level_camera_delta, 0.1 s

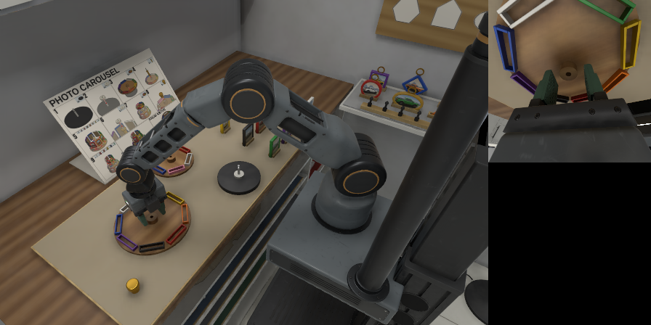R -265 721 553, 0 100 0, 74 0 67, 46. Base. Camera 770, -1 69 72, 100 1 0

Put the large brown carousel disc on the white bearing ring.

R499515501500500501473 B500500500
